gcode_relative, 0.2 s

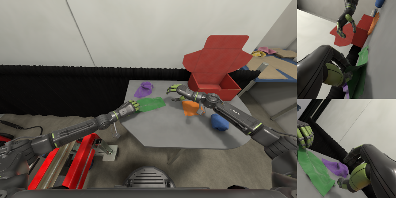R 542 -144 898, 37 59 -72, 38 61 70, 44, tips 14 17 124, 21 76 125, 4 76 125, -13 77 122, -28 78 109. L 500 78 827, 71 -40 -57, -7 78 -63, 5, tips 16 -38 123, 21 -57 125, 4 -59 125, -13 -55 122, -28 -57 110. Base. Head 0 48. Camera 101 0 1359, 67 0 -74, 0 -100 0

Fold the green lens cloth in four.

T1 G91 G1 X0.0 Y0.0 Z0.0 A0.0 B0.0 C0.0 S44.4
T2 G91 G1 X-0.1 Y0.7 Z-0.1 A0.0 B0.0 C0.0 S2.1
T2 M100 (thumb) 0.2 -2.1 -0.4
T2 M100 (index) 0.0 2.8 0.2
T2 M100 (middle) 0.0 2.3 0.1
T2 M100 (ring) 0.4 3.0 -0.4
T2 M100 (little) 0.0 3.1 0.0
